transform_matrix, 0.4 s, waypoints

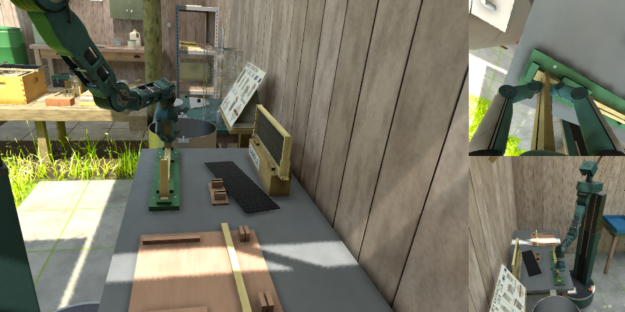R 551 214 66, 0 -2 -100, -57 -82 1, 3, tips 0 -16 152, 5 3 149, -6 3 147. Base. Camera -162 -922 554, 65 66 -38, 73 -68 5
matrix: 0.822 -0.569 0.002 0.551 -0.569 -0.822 -0.017 0.214 0.011 0.013 -1.000 0.066; gripper: 0.003; thumb: 0.000 -0.016 0.152; index: 0.005 0.003 0.149; middle: -0.006 0.003 0.147
base: 0.000 0.000 0.000

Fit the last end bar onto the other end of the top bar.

matrix: 0.821 -0.570 0.003 0.550 -0.570 -0.821 -0.018 0.214 0.012 0.013 -1.000 0.069; gripper: 0.021; thumb: 0.000 0.014 0.134; index: -0.020 -0.012 0.126; middle: 0.017 -0.010 0.128
